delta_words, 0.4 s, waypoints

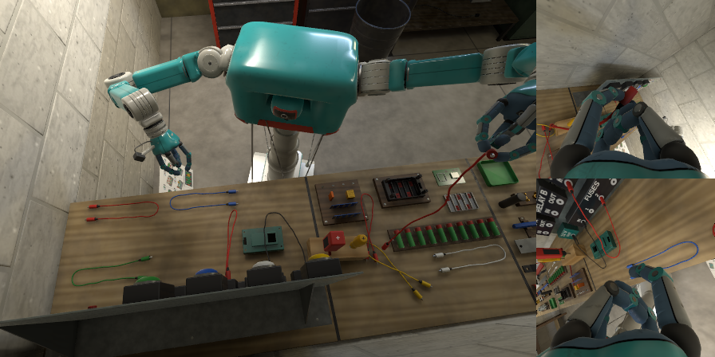R -254 751 374, 35 79 -50, -22 59 78, 0, tips 0 22 80, 15 0 123, 0 -8 98, -15 0 123. L 365 378 226, -65 31 -69, -21 -95 -23, 0, tips 0 -22 80, 12 0 123, 0 8 98, -10 0 122. Base. Camera 1860, 1 91 42, 100 -1 0

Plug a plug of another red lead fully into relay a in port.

Rt500501505i500500500m500490489r501500500 L right 1 up 2 near 3 ccw 1t500499505i487500493m500508490r515500491 B500500500
